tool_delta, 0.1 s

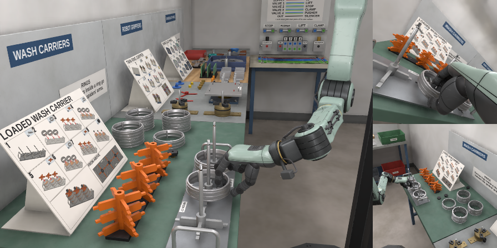R 107 493 822, -35 92 17, -81 -39 44, 21, tips 19 35 148, 30 76 150, 8 76 150, -13 51 70. Base. Camera 543, -1 35 94, 100 2 0

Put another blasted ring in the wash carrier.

R500503493500500500501t501499500i500501500m500500500r500499506 B500500500
